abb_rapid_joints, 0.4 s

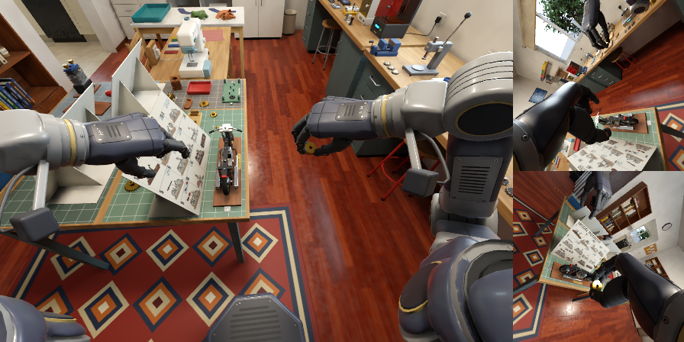R joints 52 66 -34 128 87 -97 -10, 379 -139 412, 36 8 -93, 38 90 22, 15, tips 16 31 125, 24 59 126, 7 62 125, -10 43 56, -22 42 51. L joints 78 91 -57 130 107 -62 -14, 367 143 409, 36 -9 -93, -38 90 -23, 38, tips 15 -11 124, 15 -83 125, 6 -44 74, -10 -40 66, -22 -39 59. Torso joints 697. Base. Head -5 52. Camera 107 -3 704, 61 -6 -79, -9 -100 0
T_ROB_R: MoveAbsJ [51.7,65.5,-34.2,127.6,87.2,-97.2,-10.4], vmax, fine, tool0;
T_ROB_R: g_MoveTo 14.7;
T_ROB_R: Set_thumb [16.3,30.9,124.5];
T_ROB_R: Set_index [24.3,58.9,125.7];
T_ROB_R: Set_middle [6.5,62.2,125.2];
T_ROB_R: Set_ring [-10.0,43.2,55.6];
T_ROB_R: Set_little [-21.9,41.9,50.7];
T_ROB_L: MoveAbsJ [78.4,91.2,-56.7,129.7,107.2,-61.8,-13.9], vmax, fine, tool0;
T_ROB_L: g_MoveTo 37.7;
T_ROB_L: Set_thumb [15.3,-10.6,124.0];
T_ROB_L: Set_index [15.0,-82.8,125.4];
T_ROB_L: Set_middle [5.7,-43.8,73.9];
T_ROB_L: Set_ring [-10.1,-40.2,66.3];
T_ROB_L: Set_little [-21.6,-39.4,59.1];
Set_torso [696.7];
Set_base [0.0,0.0,0.0];
Set_head [-5.3,52.4];

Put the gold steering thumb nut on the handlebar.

T_ROB_R: MoveAbsJ [51.7,65.4,-34.2,127.4,87.1,-97.2,-10.6], vmax, fine, tool0;
T_ROB_R: g_MoveTo 0.4;
T_ROB_R: Set_thumb [18.4,51.0,118.2];
T_ROB_R: Set_index [22.0,48.2,121.4];
T_ROB_R: Set_middle [6.2,51.9,121.3];
T_ROB_R: Set_ring [-10.2,43.5,55.5];
T_ROB_R: Set_little [-21.5,41.9,50.6];
T_ROB_L: MoveAbsJ [78.2,91.2,-56.9,129.6,107.1,-61.7,-13.9], vmax, fine, tool0;
T_ROB_L: g_MoveTo 37.9;
T_ROB_L: Set_thumb [15.3,-10.3,123.9];
T_ROB_L: Set_index [14.9,-82.9,125.4];
T_ROB_L: Set_middle [5.7,-43.8,74.0];
T_ROB_L: Set_little [-21.4,-39.4,59.1];
Set_base [4.5,-57.7,8.0];
